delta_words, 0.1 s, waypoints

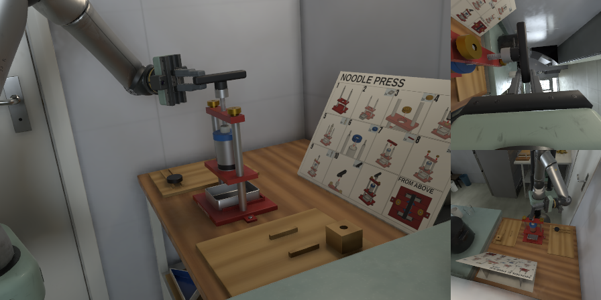R -66 92 833, 74 -1 -67, -1 -100 0, 17. Base. Camera 395, -3 29 96, 100 10 0

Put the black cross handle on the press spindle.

R down 1 tipleft 1 open 35 B500500500
